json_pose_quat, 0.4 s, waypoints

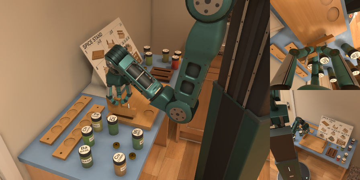R 256 -265 107, 0 0 -100, 18 98 0, 10, tips 0 -13 152, 10 6 152, -13 8 152. Base. Camera 429 467 680, -26 -78 -57, -94 33 -3
{"arm": {"position": [0.256, -0.265, 0.107], "rotation": [0.002, -0.090, -0.996, -0.001], "gripper": 0.010, "thumb": [0.000, -0.013, 0.152], "index": [0.010, 0.006, 0.152], "middle": [-0.013, 0.008, 0.152]}, "base": [0.000, 0.000, 0.000]}

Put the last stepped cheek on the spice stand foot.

{"arm": {"position": [0.255, -0.266, 0.106], "rotation": [-0.002, -0.090, -0.996, -0.009], "gripper": 0.000, "thumb": [-0.002, 0.004, 0.143], "index": [0.003, 0.001, 0.148], "middle": [0.004, -0.011, 0.140]}}
